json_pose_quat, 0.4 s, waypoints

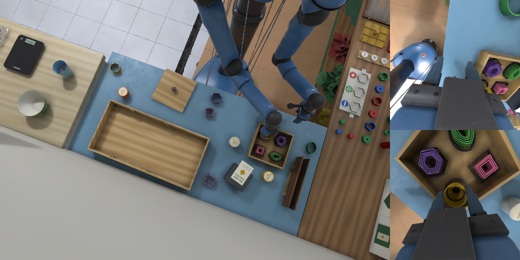R 501 252 74, 16 20 -97, 78 -62 0, 50. L 371 396 86, 11 6 -99, 99 -12 10, 53. Base. Camera 756 -116 1371, -15 -3 -99, -21 98 0
{"right": {"position": [0.501, 0.252, 0.074], "rotation": [0.058, -0.893, -0.431, -0.117], "gripper": 0.050}, "left": {"position": [0.371, 0.396, 0.086], "rotation": [0.014, 0.747, 0.662, 0.064], "gripper": 0.053}, "base": [0.000, 0.000, 0.000]}

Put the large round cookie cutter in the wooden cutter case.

{"right": {"position": [0.501, 0.251, 0.045], "gripper": 0.040}}
